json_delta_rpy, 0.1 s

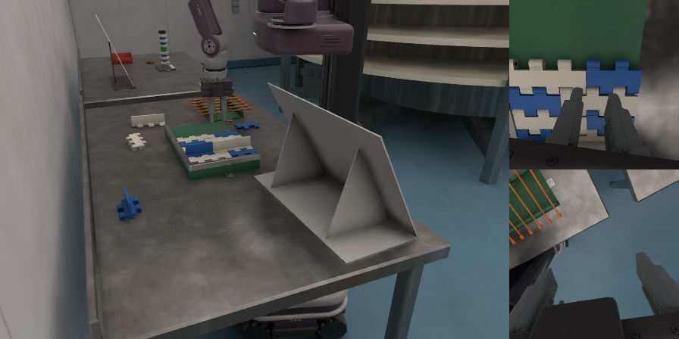R 184 -526 376, 0 0 -100, 0 -100 0, 94. L 271 97 107, 0 -1 -100, -99 -12 0, 28. Base. Camera 254 1313 520, -7 -89 -44, -100 8 0

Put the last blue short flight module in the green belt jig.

{"right": {"position": {"x": 0.6, "y": 0.4, "z": 0.1}}, "left": {"position": {"x": 13.1, "y": 25.6, "z": -0.3}, "rotation": {"roll": -0.2, "pitch": 0.1, "yaw": -5.1}}}
